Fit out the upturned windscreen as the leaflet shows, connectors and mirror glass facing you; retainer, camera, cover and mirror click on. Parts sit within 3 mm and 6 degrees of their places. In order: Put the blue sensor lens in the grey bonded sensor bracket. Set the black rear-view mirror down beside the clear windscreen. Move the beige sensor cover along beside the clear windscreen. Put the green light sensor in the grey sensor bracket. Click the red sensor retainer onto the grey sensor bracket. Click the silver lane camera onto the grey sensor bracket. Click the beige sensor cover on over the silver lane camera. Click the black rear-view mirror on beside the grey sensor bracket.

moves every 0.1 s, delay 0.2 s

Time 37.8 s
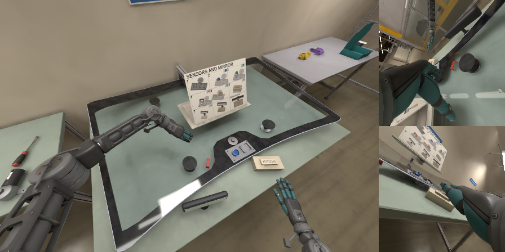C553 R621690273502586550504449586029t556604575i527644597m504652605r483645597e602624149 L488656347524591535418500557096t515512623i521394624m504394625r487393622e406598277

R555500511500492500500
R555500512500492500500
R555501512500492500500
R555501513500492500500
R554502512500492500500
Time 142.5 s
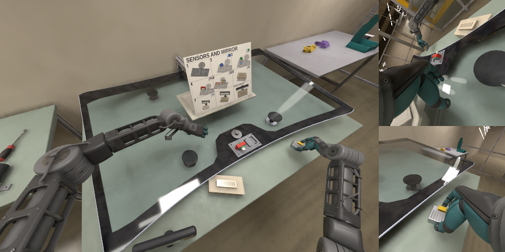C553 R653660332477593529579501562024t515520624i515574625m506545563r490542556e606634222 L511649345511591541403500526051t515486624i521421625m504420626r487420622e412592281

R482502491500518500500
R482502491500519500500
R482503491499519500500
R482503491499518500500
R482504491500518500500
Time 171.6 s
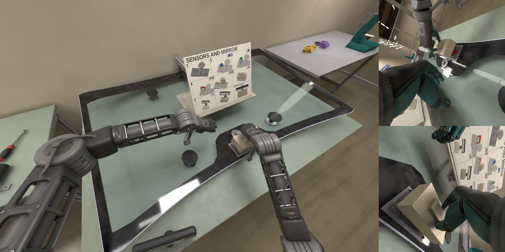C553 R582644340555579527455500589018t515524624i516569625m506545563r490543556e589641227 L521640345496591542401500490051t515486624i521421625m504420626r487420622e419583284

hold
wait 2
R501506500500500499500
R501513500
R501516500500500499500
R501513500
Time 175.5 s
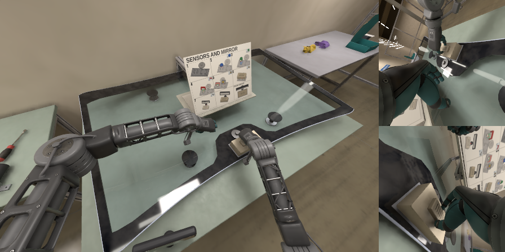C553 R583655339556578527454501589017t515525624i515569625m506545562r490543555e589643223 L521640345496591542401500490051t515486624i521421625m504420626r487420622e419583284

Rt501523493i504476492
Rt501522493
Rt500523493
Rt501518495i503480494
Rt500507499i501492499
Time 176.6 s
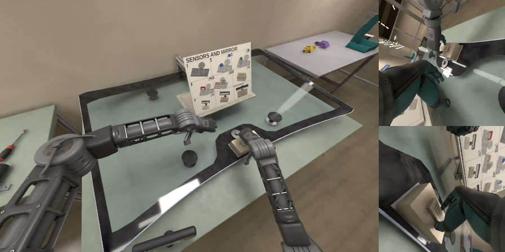C553 R583654339556578528454501589026t515519624i515575626m506545563r490542556e589643224 L521640345496591542401500490051t515486624i521421625m504420626r487420622e419583284

R500499500m500500506r500499506
R500486500m500501505r500500504
R500469500i500499500r500501503
R500455501
R500452500r500500501
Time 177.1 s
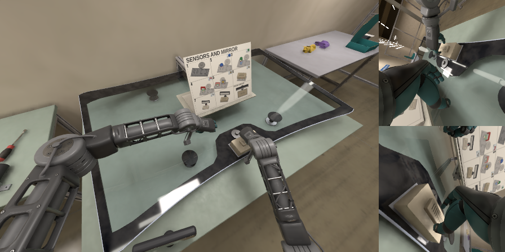C553 R583648339556578528454501589030t515516624i515578626m506544574r490540565e590642226 L521640345496591542401500490051t515486624i521421625m504420626r487420622e419583284

R500467500
R500487500
hold
hold
B499501500
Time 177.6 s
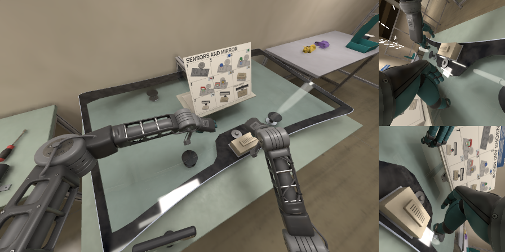C553 R583634340556578528454501589029t515516624i515577626m506544574r490540566e591638232 L521640345496591542401500490051t515486624i521421625m504420626r487420622e419583284

B496507500
B489518500
B481531500
B474542499
B471548499
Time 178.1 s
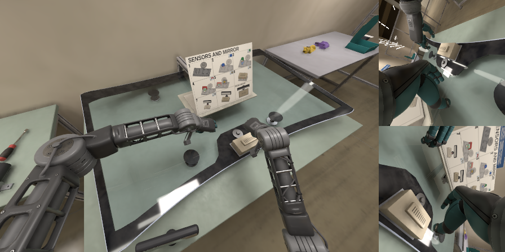C553 R583634340556578528454501589029t515516624i515577626m506544574r490540566e591638232 L521640345496591542401500490051t515486624i521421625m504420626r487420622e418583284

B471549500
B474544500
B479534500
B487521499
L504499501500500500500
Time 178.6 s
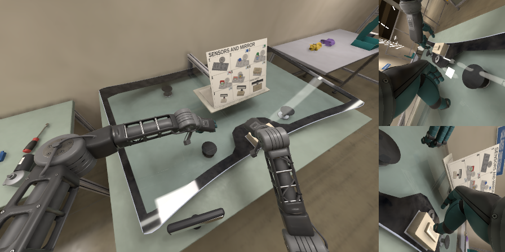C553 R583634339556578528454501589029t515516624i515577626m506544574r490540566e591638232 L520640345496591542401500490051t515486624i521421625m504420626r487420622e419583285

hold
hold
hold
hold
L499500500
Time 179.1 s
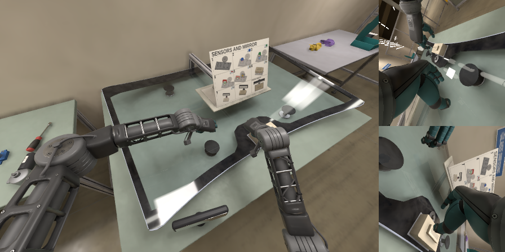C553 R583634340556578528455501589029t515516624i515577626m506544574r490540566e591638232 L521640345496591542401500490051t515486624i521421625m504420626r487420622e419583284

hold
hold
hold
hold
hold
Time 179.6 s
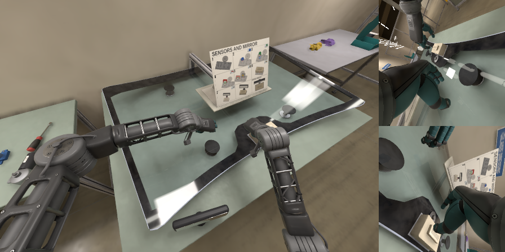C553 R583634340556578528454501589029t515516624i515577626m506544574r490540566e591638232 L521640345496591542401500490051t515486624i521421625m504420626r487420622e419583284

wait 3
Rt500499500i500502500m500500501
Rt500493501i501510501m499501514r500499506
Rt500483501i503519501m498512534r499503528
Rt500476499i505524499m498542547r497531551
Rt500479497i504515498m499553535r496559547
Ri503509498m500546516r499557525
Rt500495499i501504499m500526502r501532505
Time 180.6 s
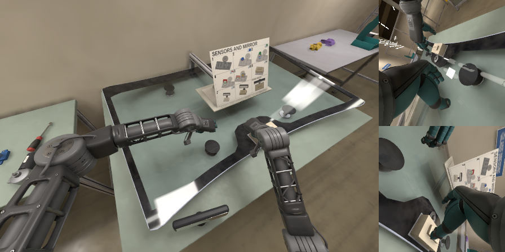C553 R583634340556578528454501589083t515493624i520602625m504580624r487568618e591638232 L521640345496591542401500490051t515486624i521421625m504420626r487420622e419583284

Rm500512499r501516498
hold
Re505498500
Re519490500
R500499500e532481501
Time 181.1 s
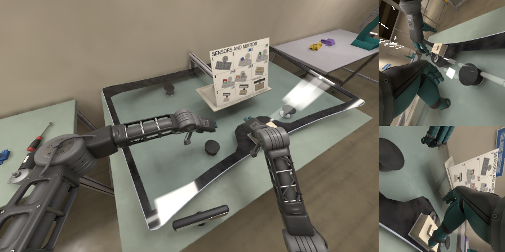C553 R583634340556578528455501589096t515488623i521606624m504606625r488606622e592638232 L521640345496591542401500490051t515486624i521421625m504420626r487420622e419583284

Re536476501
Re535474502
Re532473502
R500500500e529472503
Re526470503
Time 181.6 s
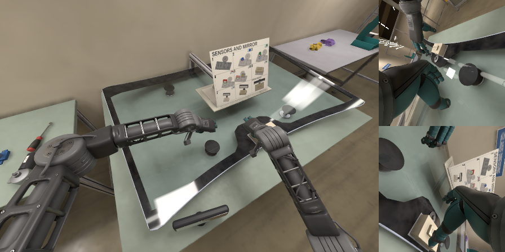C553 R583634340556578528455501589096t515488623i521606624m504606625r488606622e609626233 L521640345496591542401500490051t515486624i521421625m504420626r487420622e419583284

R499500500e524470503
Re521470504
Re518471504
Re516470504
Re513472504
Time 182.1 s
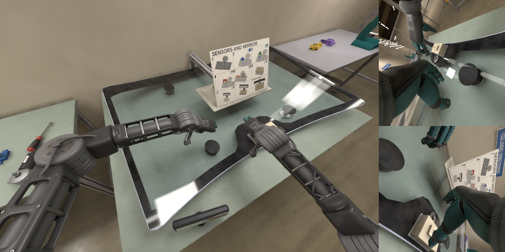C553 R583634339556578528455501589096t515488623i521606624m504606625r488606622e621610235 L521640345496591542401500490051t515486624i521421625m504420626r487420622e419583284

Re511473504
Re510473504
R500500500e508474504
Re506476504
Re505476504
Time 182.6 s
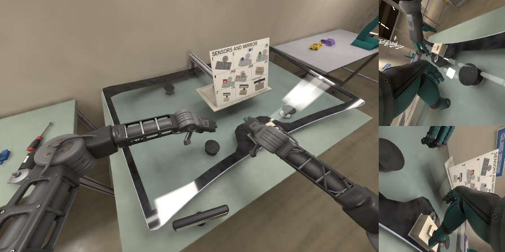C553 R583634340556578528455501589096t515488623i521606624m504606625r488606622e626596237 L521640345496591542401500490051t515486624i521421625m504420626r487420622e419583284

Re504474505
Re503474505
R500500500500499500500e502476504
Re501476504
Re500478504
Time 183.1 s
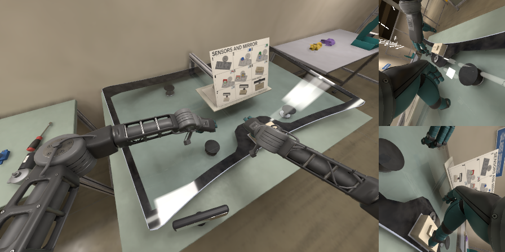C553 R583634340556578528455501589096t515488623i521606624m504606625r488606622e628583239 L521640345496591542401500490051t515486624i521421625m504420626r487420622e419583284

Re499476505
R498500498499500500500t500508501i500496501m500495500r500495500e498478505
R488500486499501500500t500516501i500488501m500488500r500488500e498486504
R475501470498502499500t500515501i500486501m500488500r500488500e498495503
R467503461497503499500t500513500i500489500m500488500r500488500e497500505
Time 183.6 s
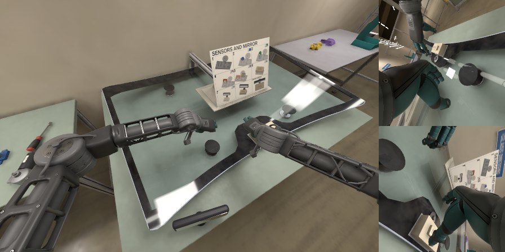C553 R581634337556578527455501589089t515496624i521600626m504601625r488601622e628572241 L521640345496590542401500490051t515486624i521421625m504420626r487420622e419583284

R466502459497503499500t500513500i500489500m500488500r500488500e494501509
R467502460497503499500t500513500i500489500m500488500r500488500e492500511
R467502461497503499500t500506500i500489500m500488500r500488500
R467504461497503499500t500503500i500496500m500495500r500495500
R467505461497503498500t500502500i500496500m500495500r500496500
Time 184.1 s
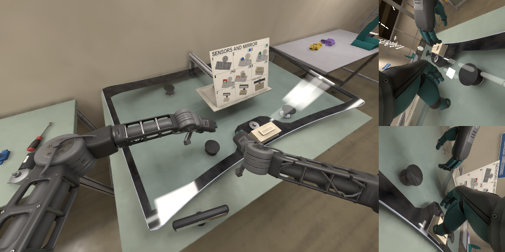C553 R564635316559578521460506591051t515515624i521580626m504581625r488581622e625572245 L521640345496591542401500490051t515486624i521421625m504420626r487420622e419583284

R467504460497503498500t500506499i500496499m500499499e478502524
R466504460497503499500t500501500i500498500m500498500e476498526
R467505461497503499500t500508499i500495499m500497500e472500527
R467506461497503499500t500498500i500501500m500499500
R467505461498503499500i500501500
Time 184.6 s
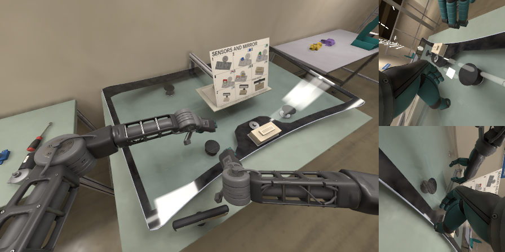C553 R546637295561578514465511593042t515519624i521575625m504577625r488577622e614574258 L521640345496591542401500490051t515486624i521421625m504420626r487420622e419583284

R467506460497503499500e458502528
R467507460497503499500e448486530
R467506462497503499500e442481528
R467507461497503499500e438483523 Le499499500
R468508461497504499500e439492517
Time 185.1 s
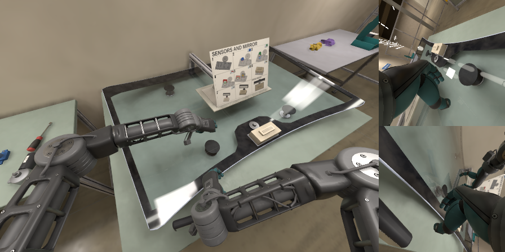C553 R529641274563577508470515594044t515517624i521576625m504576625r488577622e589572272 L521640345496591542401500490051t515486624i521421625m504420626r487420622e419583284

R469509462497503499500e444506511
R470508464497503499500e449515506
R476507471e458513502
R482505479498502500500e469505500
R491503488e484501500
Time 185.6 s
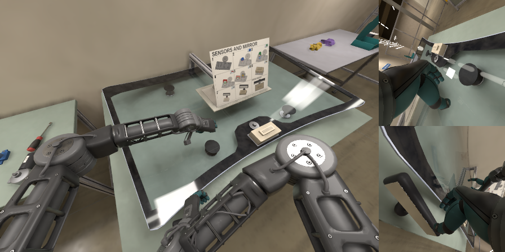C553 R513645255565576502475520595044t515517624i521576625m504576625r488577622e561574278 L521640345496591542401500490051t515486624i521421625m504420626r487420622e419583285

Re495499500
hold
hold
hold
hold
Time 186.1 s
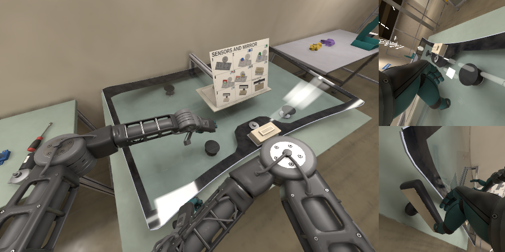C553 R511646252565576500476521595044t515517624i521576625m504576625r488577622e556575277 L521640345496591542401500490051t515486624i521421625m504420626r487420622e419583284

hold
R499511501e501512500
R499522501499500500500e503523499
R499524501
R500518501499501501500
R500511501
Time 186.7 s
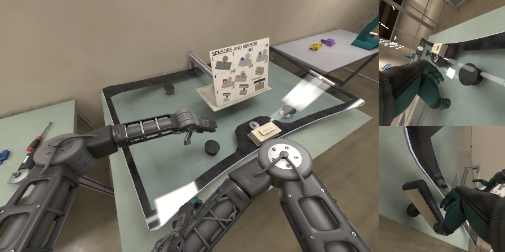C553 R510651252565576499476522595044t515517624i521576625m504576625r488577622e557580277 L521640345496591542401500490051t515486624i521421625m504420626r487420622e419583285

R500504500500500500500
hold
Rt500505500i500495500m500495500r500494500
Rt500512500i500489500m500489500r500488500
Ri500489500m500489500r500488500
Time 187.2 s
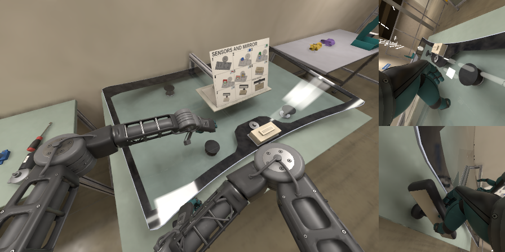C553 R510655252564576498476522595044t515517624i521576625m504576625r488577622e557582277 L521640345496591542401500490051t515486624i521421625m504420626r487420622e419583285

Rt500507500i500496500m500494500r500495500
Rt501508498i500495499r500498499
Rt502524492i500487496m500495498r500496499
Rt504537483i499479492m500491496r500494498
Ri499479492m500490496
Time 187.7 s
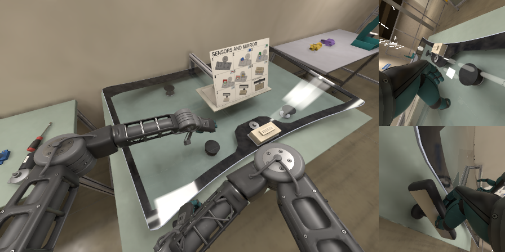C553 R510655252564576498476522595024t515527624i521567625m504567625r488566622e557582277 L521640345496591542401500490051t515486624i521421625m504420626r487420622e419583284

Rt504537483i499476491m501487495r501494498
Rm501487495
Rt503535484
Rt503533486i501478492m500489496
Rt502531487i501479493r500495499
R500497500t502529488i500480493m500490496
R500486500t502528489i499481494
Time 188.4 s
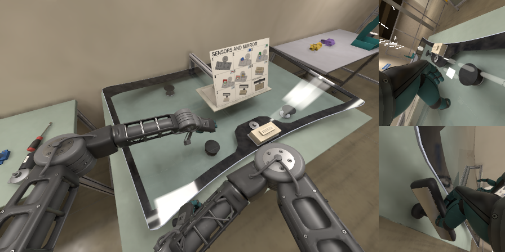C553 R510655252564576498476522595022t516529624i520566625m504566625r488565621e557582277 L521640345496591542401500490051t515486624i521421625m504420626r487420622e419583285

R500473500m501491497e501480502
R501465502t500527490i500481494e501469502
R503465504t499526490i500482494m501492497e506469501 Le500500500
R512471516500499500500e522473499
R522479529t499525491i500483494e540476497
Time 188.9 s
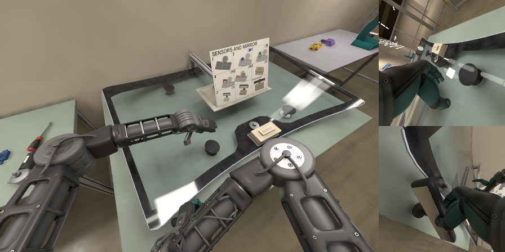C553 R511644252564577498476522595022t517529624i520566625m504565625r487564622e558572278 L521640345496591542401500490051t515486624i521421625m504420626r487420622e419583285

R530486539500498499500t498525491e552477494
R532489542e554478490
R533491543501498500500e552480485
R533493544501497500500e550483482
R533493543500497500500e546486479
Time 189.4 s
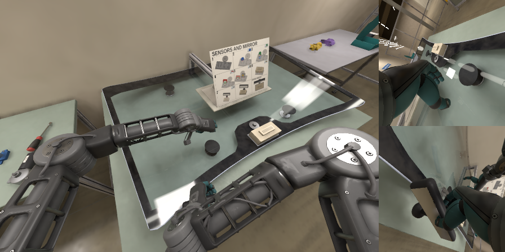C553 R524635270564577500474522594022t516528624i520566625m504565625r487564622e583560273 L521640345496591542401500490051t515486624i521421625m504420626r487420622e419583285

R533492543500498500500e542489478
R533493544501498500500e538493478
R533493544501497500500e534494478
R533493543e530496479
R533493543501498500500e525499481
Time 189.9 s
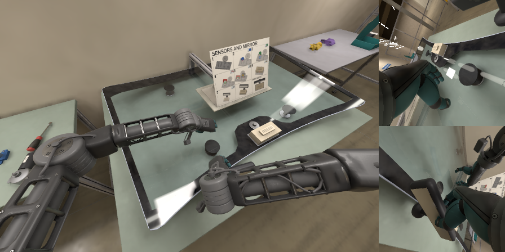C553 R542631293564577503469522593022t516528624i520566625m504565625r487564622e605555262 L521640345496591542401500490051t515486624i521421625m504420626r487420622e419583285

R533494544501497500500e520499483
R533494544
R533494543500498500500
R533494543500497500500
R533494543501497500500t498526490i500484495m500493497e507501493
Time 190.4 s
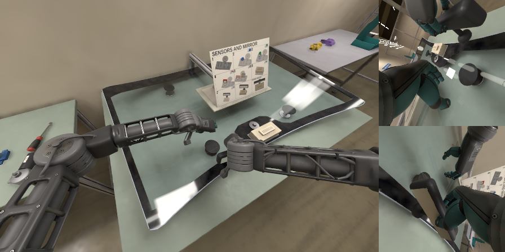C553 R560628316564577506466522591022t516528624i520566625m504565625r487564622e615555253 L521640345496591542401500490051t515486624i521421625m504420626r487420622e419583285

R533495544501498500500e504500496
R533495544501498500500e502503499
R533495544501497500500e500503501
R533495543501497500500e497503504
R532496543501497500500e494504507
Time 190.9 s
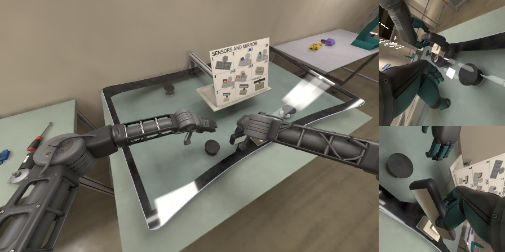C553 R578626339564577509462521590022t515528624i521566625m504565625r487565622e617556252 L521640345496591542401500490051t515486624i521421625m504420626r487420622e419583285

R530496541e492505509
R529496539501498500500e490506511
R528497538501498500500e488506512
R527498537501498500500
R525500534501498499500
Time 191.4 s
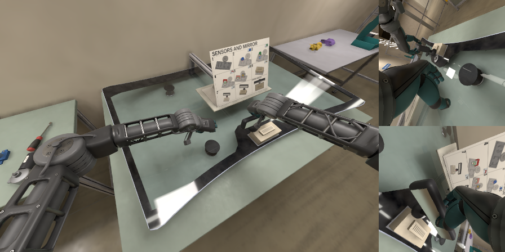C553 R595625361563577512458521588022t515528624i521566625m504566625r487565622e613559257 L521640345496591542401500490051t515486624i521421625m504420626r487420622e419583285

R521504530500498499500
R513511518500498500500
R504517507
R499520501
R498519500
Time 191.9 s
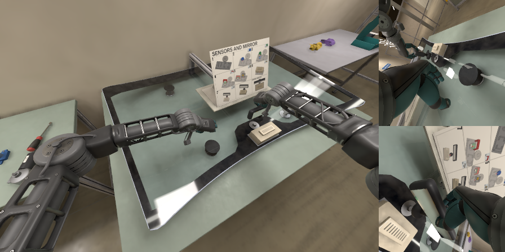C553 R606628375563577514455521587022t515528624i521566625m504566625r487565622e606565263 L521640345496591542401500490051t515486624i521421625m504420626r487420622e419583284

R499511500
R500503500
hold
hold
hold
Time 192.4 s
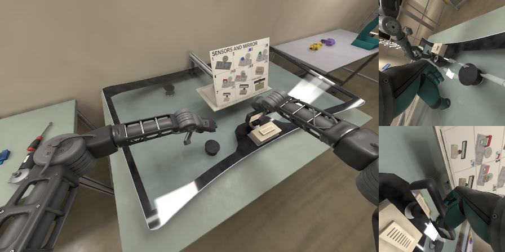C553 R605634375563576514455521587022t515528624i521566625m504566625r487565622e606568263 L521640345496591542401500490051t515486624i521421625m504420626r487420622e419583285

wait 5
R501499501
hold
hold
hold
R500504500498499499500
R501509501497499498500
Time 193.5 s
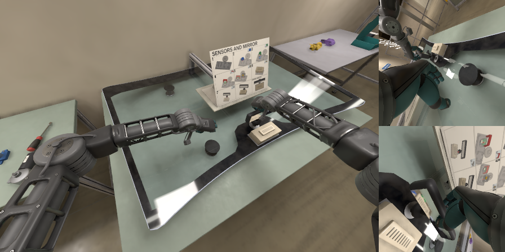C553 R605634375563576514455521587022t515528624i521566625m504566625r487565622e606568264 L521640345496591542401500490051t515486624i521421625m504420626r487420622e419583285

R501510501497499498500
R501508501t498525490i500485495
R501507500e497499502
R500508500e498502502
R499505500e499503502
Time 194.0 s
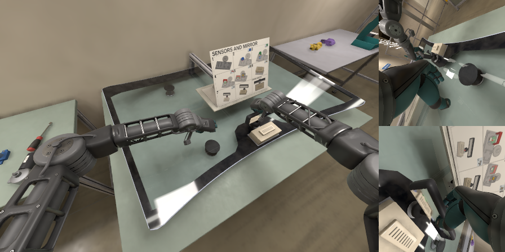C553 R606638375564576512454525585022t515528624i521565625m504566625r487565622e603570265 L521640345496591542401500490051t515486624i521421625m504420626r487420622e419583285

R500502500t499527490i499484495m501492497e500500499
hold
Rt499528489
hold
hold
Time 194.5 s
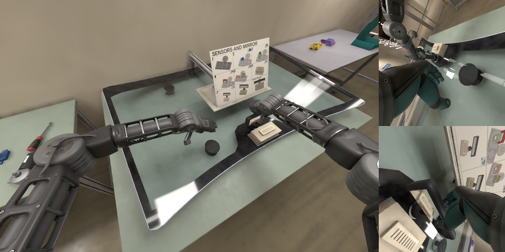C553 R606640375564576512454525585022t515528624i521565625m505565625r487565622e603570265 L521640345496591542401500490051t515486624i521421625m504420626r487420622e419583285

R500504500
R500509500
R500513500
R501516499
R501516498t501530489i499487495m500495498
Rt505533488i499486495m500495498r500497499
Rt507537486i500484494m500494498r500496499
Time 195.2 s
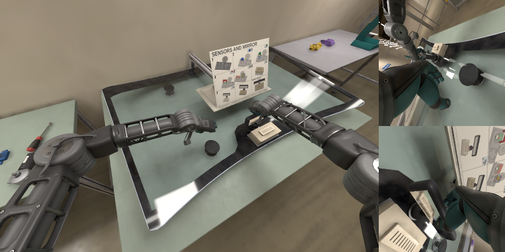C553 R605642376565575513455524586022t512525624i521562624m505563624r488563621e602571266 L521640345496591542401500490051t515486624i521421625m504420626r487420622e419583284

Rt507539485i500483494m500493498
Rt507540484
Rr501496499
R503512498t506537486i500485494m500495498
R503508498t506535487i501486495
R503504498t505533488i501487495m500496498r500497499
R503500498t505532490i500488496
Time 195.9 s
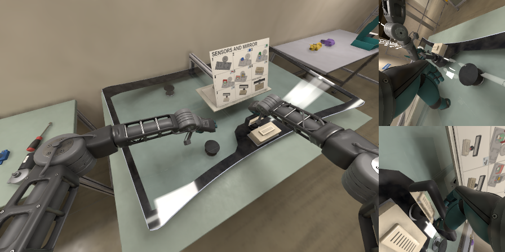C553 R605642375565575512455525586022t513524624i520561624m504562624r488561621e602571266 L521640345496591542401500490051t515486624i521421625m504420626r487420622e419583284

R502497499t504530490
R502496499t503528491
Rt503526492
Rt503524492
Rt502524492
